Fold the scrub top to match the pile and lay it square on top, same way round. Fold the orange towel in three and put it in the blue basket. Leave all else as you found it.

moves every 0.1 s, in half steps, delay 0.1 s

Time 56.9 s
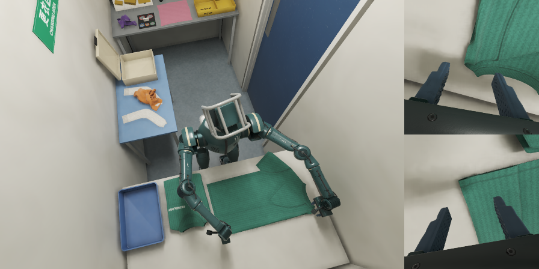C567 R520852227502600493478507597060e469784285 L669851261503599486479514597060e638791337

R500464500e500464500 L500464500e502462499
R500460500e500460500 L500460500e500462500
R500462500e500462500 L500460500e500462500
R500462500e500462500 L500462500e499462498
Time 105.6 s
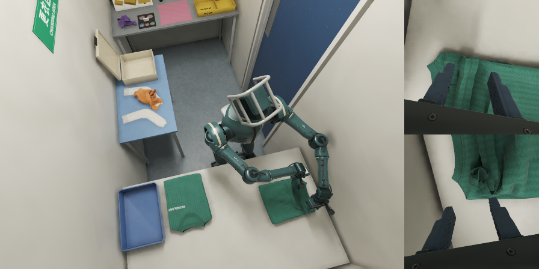C567 R652850312537593494410534474048e559789304 L663849260508594466402500478048e665792354

R434436509504500514500 L437438497507500501500
R434436509504500514500 L437438497507500501500
R432436508506502513500 L435438496508500503500
R432436510506502513500 L437438497508500503500
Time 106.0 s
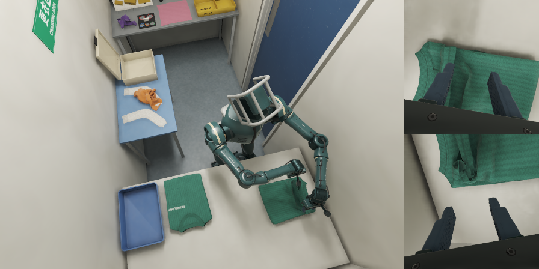C567 R638836314528596496407526475048e551780297 L650836260507595471402500478048e662786350

R434436509506500513500 L439438496505500502500e471462478
R434436509505500515500 L437438497505500502500
R433436508505500515500 L437438497507500501500
R432436508504500514500 L437438497507500501500
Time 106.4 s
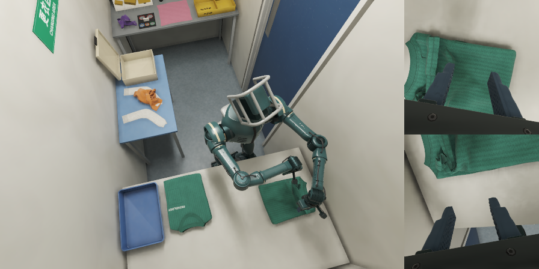C567 R624823315519598499404519477048e543772293 L637823260505597475403500478048e655779346

R434436509506502513500 L437438497507500501500
R438440508506502513500 L442442497507500501500
R459462505 L462464497
R484486503
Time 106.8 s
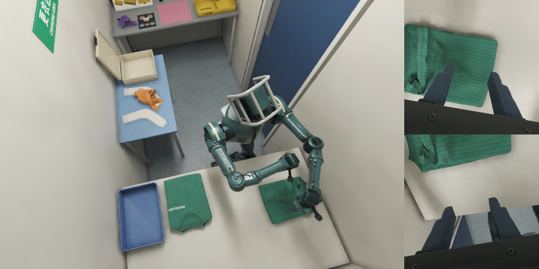C567 R611811317511599502403512478048e535765291 L624811259505598480403500478048e646772341

L500500500
hold
R504504498498500501495 L506504499500500500494
R532520493497500497500 L532524499498500501500
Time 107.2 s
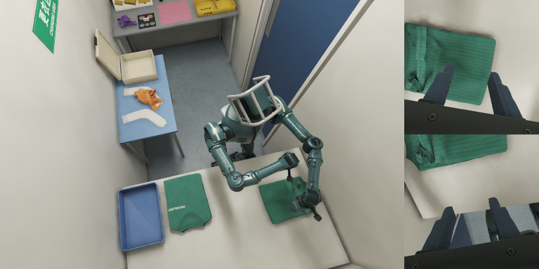C567 R611810317511599502403511478048e534764291 L624810259505598480403500478048e644771340

R562540486497500493490 L562546497496500500490
R576554484495498489500 L578560498493500499500e547526523
R573556483494498487494 L574562498493500499495
R569558483494500487500 L567560499493500499500
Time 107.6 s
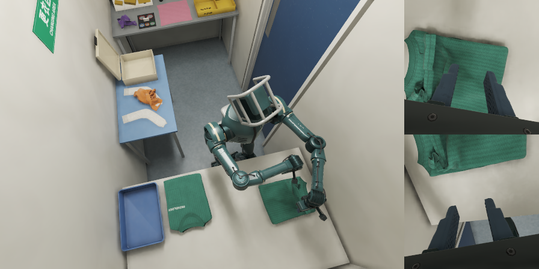C567 R623819315516599499404515477033e541768293 L636820259505597477403500478032e650775343

R567560483494500487494 L563560499495500498494
R563562485493500488500 L561564499495502498500
R562564486493498488495 L557566501493500499495
R558564488494498487500 L551566502493500499500
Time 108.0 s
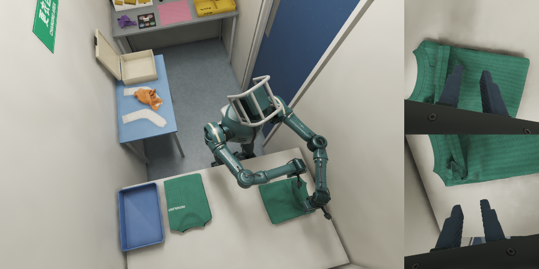C567 R636831311524597495405522476021e549775296 L649833258506596473402500478021e657782347

R554568489494500487494 L547566501493500499494
R552568488494500487500 L543566503495500498500
R550570489495500489500 L541566504495500498500e512526512
R546572491495498489500 L535568504493500499500
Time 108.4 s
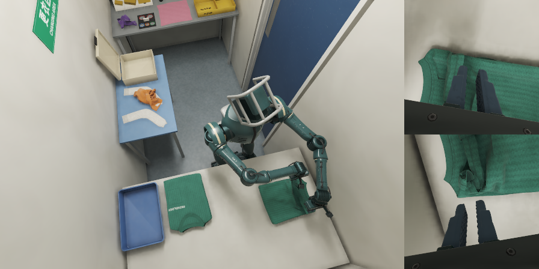C567 R647845309531595492408528474014e555784300 L659846259507595468402500478014e661790350

R541576493495498489500 L530568504493500499500
R536580493496498491500 L527572506495500498500
R532576493496500491500 L523568503
R520548496 L514544502497500499500
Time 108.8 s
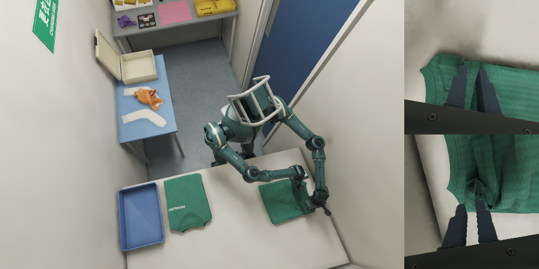C567 R655861307537592490410533472014e561794306 L665861259508593464402500478014e663797353

hold
hold
R500500500
L500500500
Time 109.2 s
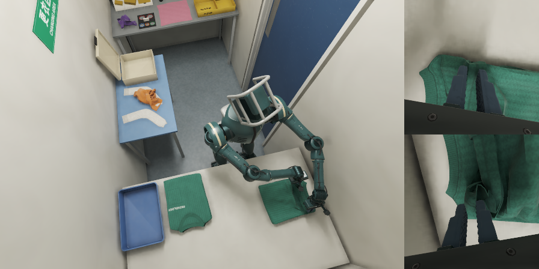C567 R657864307539591489411535472014e562798308 L666865259508593464402500478014e663800353

R500502500 L500502500
R500510500 L500510500
R502520499 L500518500
R502526499 L500524500
